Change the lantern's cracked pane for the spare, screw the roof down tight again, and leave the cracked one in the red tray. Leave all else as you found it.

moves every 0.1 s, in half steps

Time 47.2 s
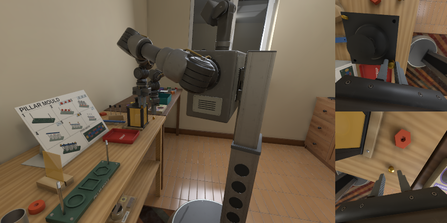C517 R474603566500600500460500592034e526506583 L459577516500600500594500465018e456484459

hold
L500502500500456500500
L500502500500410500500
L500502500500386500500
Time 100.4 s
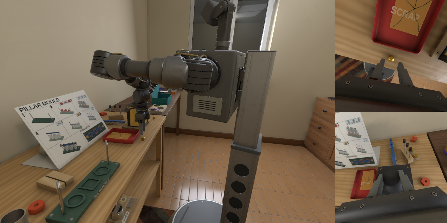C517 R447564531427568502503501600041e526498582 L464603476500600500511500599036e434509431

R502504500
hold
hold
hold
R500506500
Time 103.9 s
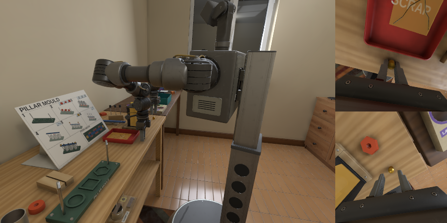C517 R474604566500600500557500582036e526510584 L465615476500600501512500599018e434517432

hold
hold
hold
L500480502
L500456506500496500500
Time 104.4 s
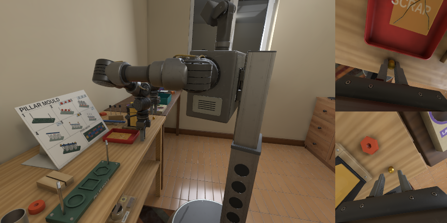C517 R474604566500600500556500583036e526510584 L465613476500600501511499599018e434516432

L498438518500484500500
L496434532500470500500
L494432540498464500500
L494430544500462498500e520428526
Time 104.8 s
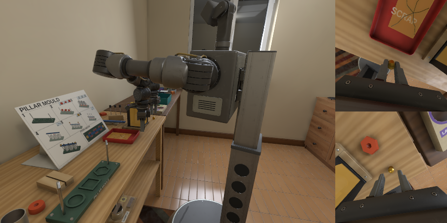C517 R474604566500600500556500583036e526510584 L464602480499600501497499600018e435507434

L496432544500462498500e522418524
L494434544500462500500e524430524
R500502498 L494436546500462500500e522448522
L494438548500462500500e526444522
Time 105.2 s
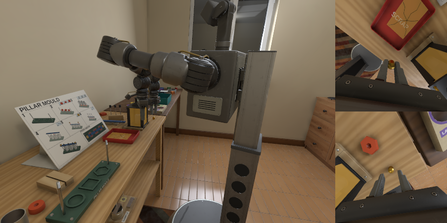C517 R474604566500600500556500583036e526510584 L463587489500600500470500595018e440493439

L494444550500462500500e532440526
L494448554500462500500e534450530
L492452560500462500500
L492460566500462500500e540470542
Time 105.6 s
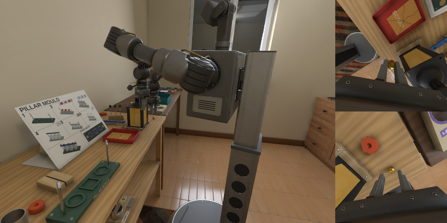C517 R474604566500600500556500583036e526510584 L461574502500600500443500582018e446485446

L490468568500464500500e548468548
L490476566500466502500e546478548
L492482554500474502500e536490538
L496490538502476500500e524498528
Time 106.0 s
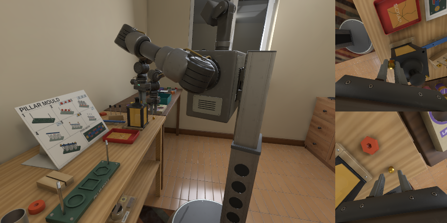C517 R474604566500600500556500583036e526510584 L460568515500600499425500566018e455481456

L496496518502460500500e512500514
L498500504500438500500e506496504
L498502498500426500500e502494500
L500502500500428500500e506488500
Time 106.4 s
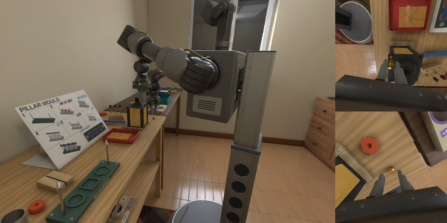C517 R474604566500600500556500583036e526510584 L459567517500600500406500533018e457481458

L500502500500452500500
hold
hold
hold
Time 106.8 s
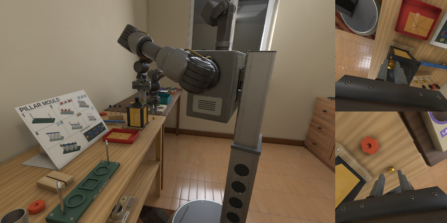C517 R474604566500600500556500583036e526510584 L459567517500600500401500513018e457481458

hold
L502516498500494500500
L502530496500490500500
L500534496500490500500
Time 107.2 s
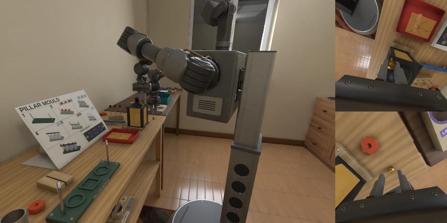C517 R474604566500600500556500583036e526510584 L459571517500600500400500508018e456483458

L498530498
L500524498500496500500
L502518500
L502516500
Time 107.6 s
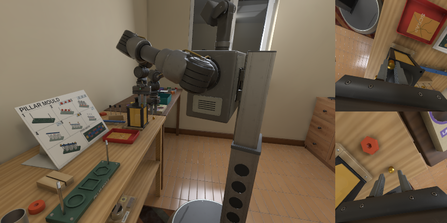C517 R474604566500600500556500583036e526510584 L459575517500600500400500506018e455487458

L500516500
hold
hold
L500504498500508500500
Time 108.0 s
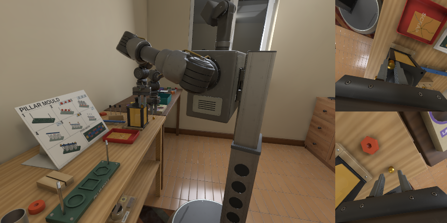C517 R474604566500600500556500583036e526510584 L459576517500600500400500506018e455488459

L500504498500544500500e506480498
L500504498500582500500
L500504500500604500500
L500504500500610500500
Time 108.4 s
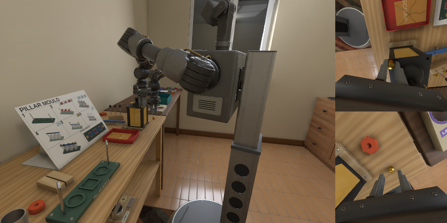C517 R474604566500600500556500583036e526510584 L459577517500600500420500560018e457484459

L500504500500610500500e518466500
L500504500500610500500
L498504500500610500500e512478500
L498504500500608500500
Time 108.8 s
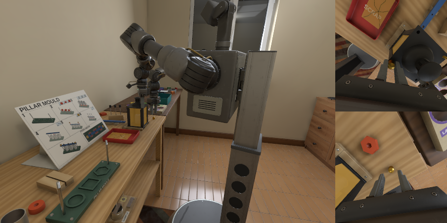C517 R474604566500600500556500583036e526510584 L459577516500600500485500599018e460479460

L498504500500608500500e502492498
L498504500500610500500e498500498
L498504502500612500500e500498498
L498504502500610500500e502496498
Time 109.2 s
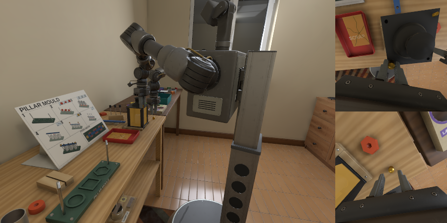C517 R474604566500600500556500583036e526510584 L459577516500600500559500580018e460479460

L498504502500610500500e498500498
L498504502500610500500
L500504502500610500500e502494498
L500504502502610500500e498500498
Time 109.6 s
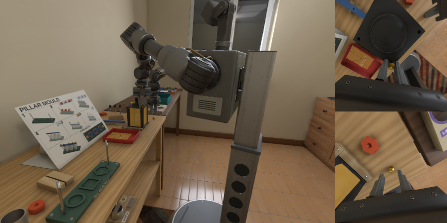C517 R474604566500600500556500583036e526510584 L459577516500600500599500516018e460479460

L500504502500610500500e498498496
L500504504500610500500e502496500
L500504504500610500500e500500500
L502504502500610500500
